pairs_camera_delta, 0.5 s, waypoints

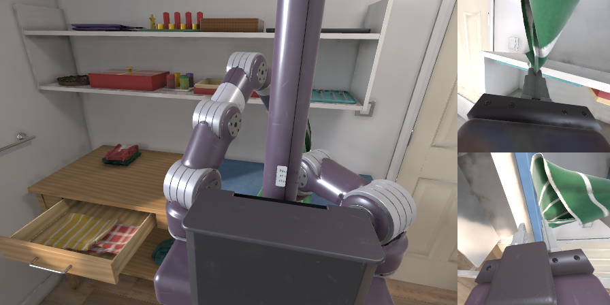R 202 329 1046, 20 -27 94, 5 -96 -28, 33. L 308 -180 1055, 61 -11 78, -77 -27 57, 3. Base. Camera 1537, 1 -91 -42

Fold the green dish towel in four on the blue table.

R: position x=-1 y=+0 z=+0 rotation rx=-0.2 ry=-0.2 rz=-0.3 | L: position x=+36 y=+5 z=-8 rotation rx=-0.1 ry=+0.0 rz=+0.1 grip=-3 | base forward=-1 left=+35 turn_left=+0.0
